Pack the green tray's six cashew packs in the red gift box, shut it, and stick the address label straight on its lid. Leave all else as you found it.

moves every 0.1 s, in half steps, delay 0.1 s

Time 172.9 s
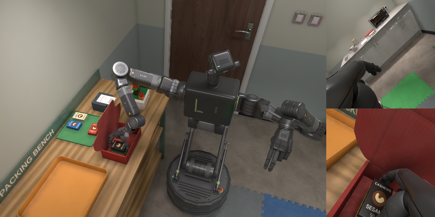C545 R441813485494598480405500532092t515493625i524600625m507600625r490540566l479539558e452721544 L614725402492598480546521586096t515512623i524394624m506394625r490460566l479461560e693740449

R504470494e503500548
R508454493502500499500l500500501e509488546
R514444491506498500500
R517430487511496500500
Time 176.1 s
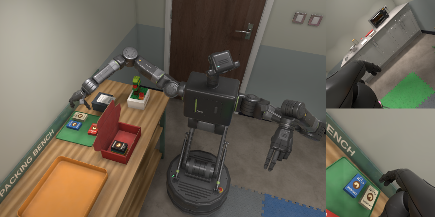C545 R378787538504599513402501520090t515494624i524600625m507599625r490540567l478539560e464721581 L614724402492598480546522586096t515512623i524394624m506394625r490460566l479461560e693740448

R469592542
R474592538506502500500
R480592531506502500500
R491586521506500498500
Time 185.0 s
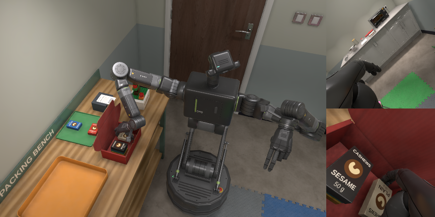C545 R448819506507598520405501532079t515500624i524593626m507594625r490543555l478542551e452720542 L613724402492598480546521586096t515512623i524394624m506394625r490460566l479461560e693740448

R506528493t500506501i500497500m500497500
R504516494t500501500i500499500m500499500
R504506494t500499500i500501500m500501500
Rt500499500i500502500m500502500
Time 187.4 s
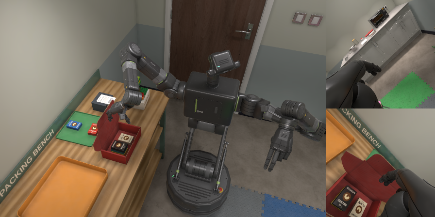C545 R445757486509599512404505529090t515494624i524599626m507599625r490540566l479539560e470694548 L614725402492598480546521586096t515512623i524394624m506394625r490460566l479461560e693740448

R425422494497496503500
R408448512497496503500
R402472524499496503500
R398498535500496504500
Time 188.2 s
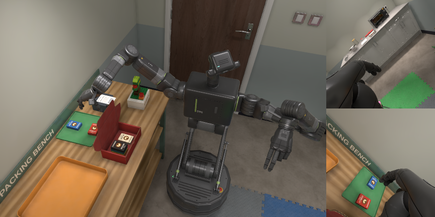C545 R405748497505599511403502525090t515494624i524599626m507599625r490540566l479539560e464702556 L614724402492598480546521586096t515512623i524394624m506394625r490460566l479461560e693740448

R423560544501498502500
R430570546501498502500
R435574544
R440580544501500502500
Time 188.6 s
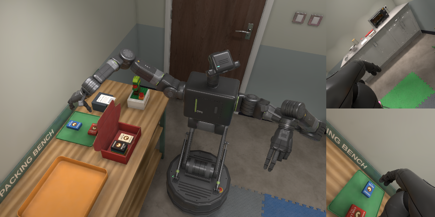C545 R390759506504599512403501524090t515494624i524599626m507599625r490540566l479539560e460710561 L614724402492598480546521586096t515512623i524394624m506394625r490460566l479461560e693740448

R444582545503500501500
R451584545503500501500e469572497
R454588543503500501500e471570492
R459590544503502501500
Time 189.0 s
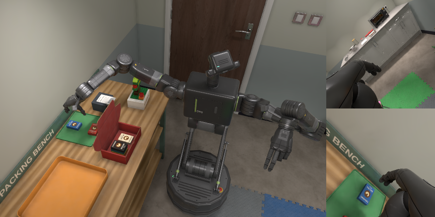C545 R377777517504599514403501524090t515494624i524599626m507599625r490540566l479539560e456721565 L614725402492598480546521586096t515512623i524394624m506394625r490460566l479461560e693740449

R463590544504502500500
R469592542504502500500
R474590540505502502500e472586477
R485576534504502500500e478578476
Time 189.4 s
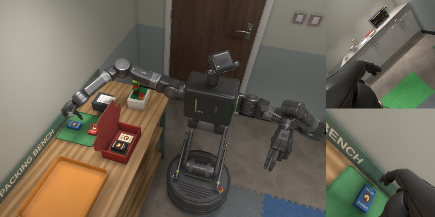C545 R367796526505599516404501526090t515494624i524599626m507599625r490540566l479539560e453729565 L614724402492598480546521586096t515512623i524394624m506394625r490460566l479461560e693740449

R496560529504502500500e479566472
R504554526504502499500e482550464
R508540514500502500500e481540456
R508524499494502502500e484538457
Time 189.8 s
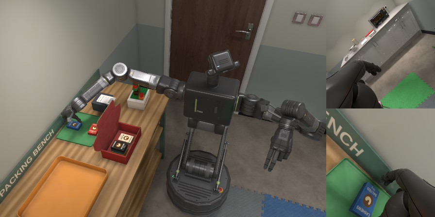C545 R362810533507598520404501529090t515494624i524599626m507599625r490540566l479539560e451733560 L614724402492598480546521586096t515512623i524394624m506394625r490460566l479461560e693740449

R515514490e486538465
hold
R522476485490500502500
hold
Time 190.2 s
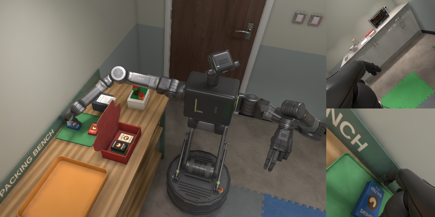C545 R360817534507597522405500530090t515494624i524599626m507599625r490540566l479539560e449735555 L613724402492598480546521586096t515512623i524394624m506394625r490460566l479461560e693740449

R523468483
hold
R523474481487498505500
R527490487
R530502489490498506500e495528491
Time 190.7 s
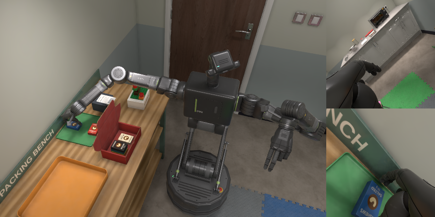C545 R360818534507598521405500530090t515494624i524599626m507599625r490540566l479539560e449736556 L614725402492598480546521586096t515512623i524394624m506394625r490460566l479461560e693740449

R527498486489498504500e491528482
R524492484t500505500i500496500m500495500
R522488490
R522482490493500503500t500505500i500496500
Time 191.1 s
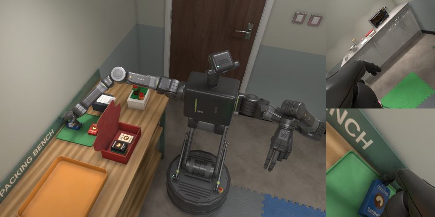C545 R361822533506598519404500530089t515495624i524598626m507599625r490540566l479539560e449735554 L614724402492598480546521586096t515512623i524394624m506394625r490460566l479461560e693740449

Rt500502500i500496500m500495500
Rt500499500i500496500m499500500
Rt500503501i500501500m500499500
Rt500509501i500499500m500498500r500500499l500500499
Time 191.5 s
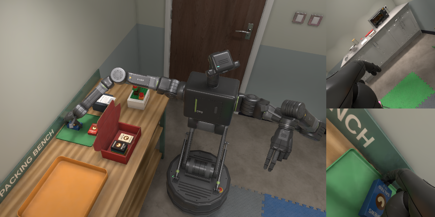C545 R361823534506598520405499530082t515497624i524594626m506594625r490540566l479539560e449736554 L614724402492598480546521586096t515512623i524394624m506394625r490460566l479461560e693740449

Rt500515501i500497501m500495500r500500497l501500497
Ri500495501m500494500
Ri500494501r500500497l501501497
Rm500493500r500500497l501500497
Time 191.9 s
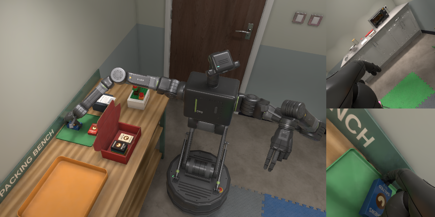C545 R361823534506598520405499530079t515501625i524595626m506595625r490540563l479539557e449736554 L614724402492598480546521586096t515512623i524394624m506394625r490460566l479461560e693740449

R525470488
R526470490492500501500r500500497l500500498
hold
R524474495r500501497l500501498
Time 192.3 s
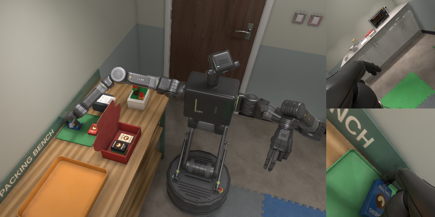C545 R361823533506598519405500530079t515501625i524595626m506595625r490540560l479539554e449736555 L614724402492598480546521586096t515512623i524394624m506394625r490460566l479461560e693740449

hold
hold
R525466497496498501500t501511501r499501498l500501499
R527452505501498502500e497526510
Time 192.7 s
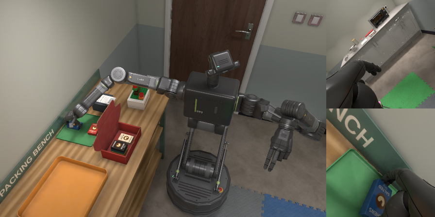C545 R361823534506598519405500530079t515501625i524595626m506595625r491541558l479540552e449736555 L614724402492598480546521586096t515512623i524394624m506394625r490460566l479461560e693740449

R531434497500500500500e499532520
R537424486499502498500r500502499l500501499e498534518
R546418476499504496500e495532508
R556410466498504494500e494524502
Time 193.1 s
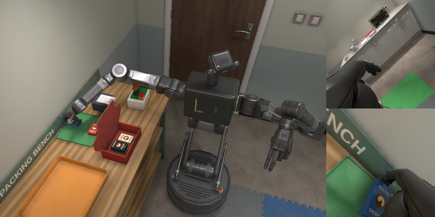C545 R363810531507598519405500531079t516501625i524594626m506594625r490542556l478541551e450734559 L614724402492598480546521586096t515512623i524394624m506394625r490460566l479461560e693740449

R560406456497504493500e495518493
R561404451495504493500e494510483
R563408452497504493500e495500476
R563410452497504493500e497488471
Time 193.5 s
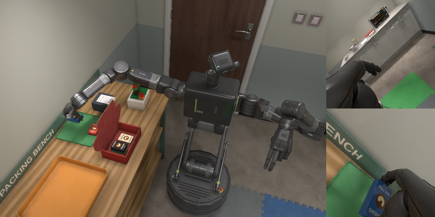C545 R371792523511598517407504535079t516501625i524594626m506594625r490543556l478542551e451731561 L614725402492598480546521586096t515512623i524394624m506394625r490460566l479461560e693740449

R565414452497502493500
R565416452
R567418451498500494500
R569418452495498493500
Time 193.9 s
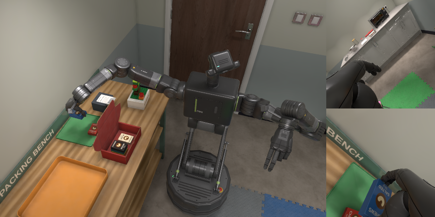C545 R384771512514598515407508537079t516501625i524594626m506594625r490543556l478542551e454721558 L614724402492598480546521586096t515512623i524394624m506394625r490460566l479461560e693740449

R574422453495496493500
R575422456495496493500
R579428459496494495500
R584432462496490495500
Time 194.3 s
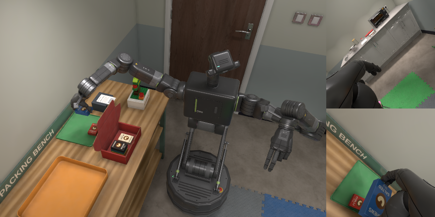C545 R396757504517598513407512534079t516501625i524594626m506594625r490543556l478542551e457714556 L614725402492598480546521586096t515512623i524394624m506394625r490460566l479461560e693740449

R593438462494488496500e513478501
R598444465494486496500e520470507
R602454470495484498500e524470517
R608464474495482498500e526474524
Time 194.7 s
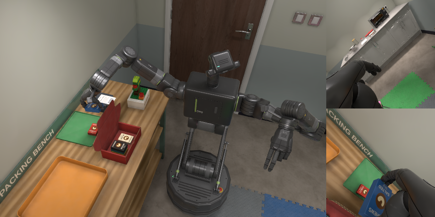C545 R415744497518598512404514525079t516501625i524594626m506594625r490543556l478542551e463704556 L614724402492598480546521586096t515512623i524394624m506394625r490460566l479461560e693740449

R611484481495480498500e522488535
R612502485493480498500e506510543
R604526492494484500500
R592552499497488503500t499511501
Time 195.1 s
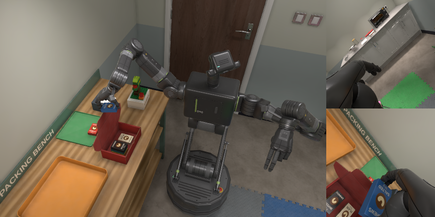C545 R437743494516598511402515512079t516501625i524594626m506594625r490543556l478542551e472695560 L614724402492598480546521586096t515512623i524394624m506394625r490460566l479461560e693740448

R573576506500494504500
R555592509500502504500
R536600510500508506500
R521606511502510506500e463552516
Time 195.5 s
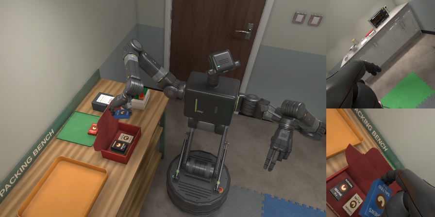C545 R450760497512599511401511509079t515500625i524594626m506594625r490543556l478542551e471697564 L614724402492598480546521586096t515512623i524394624m506394625r490460566l479461560e693740448

R513608512505512507500e462552508
R507608512505514507500e458556503
R502608512505516507500e455558496
R498604511505516507500
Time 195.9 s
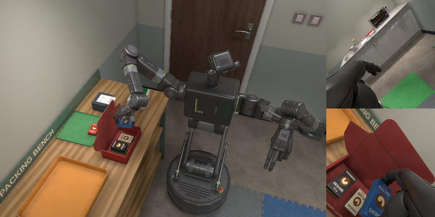C545 R452782501508599514402505518079t515500625i524594626m506594625r490543556l478542551e465702559 L614725402492598480546521586096t515512623i524394624m506394625r490460566l479461560e693740448

R497588510504514505500
R500568504503510503500t501511500
R502540499501506504500
R505516496501504502500
